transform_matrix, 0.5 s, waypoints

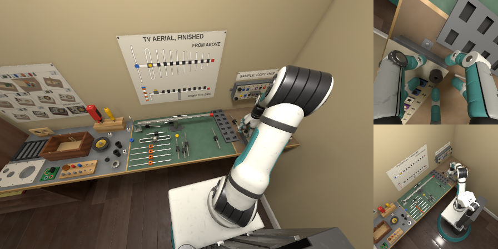R 432 -345 70, 0 -1 -100, 90 -44 0, 63, tips 0 -40 147, 38 -12 147, 23 32 147, -23 32 146, -38 -12 146. Base. Camera 17 167 758, 63 -15 -77, -23 -97 0
matrix: 0.440 0.898 0.001 0.432 0.898 -0.440 -0.006 -0.345 -0.004 0.004 -1.000 0.070; gripper: 0.063; thumb: 0.000 -0.040 0.147; index: 0.038 -0.012 0.147; middle: 0.023 0.032 0.147; ring: -0.023 0.032 0.146; little: -0.038 -0.012 0.146
base: 0.000 0.000 0.000

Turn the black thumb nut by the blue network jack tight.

matrix: -0.522 0.853 0.004 0.429 0.853 0.522 -0.001 -0.354 -0.003 0.003 -1.000 0.070; index: 0.038 -0.012 0.146; ring: -0.023 0.032 0.147
base: 0.000 0.000 0.001
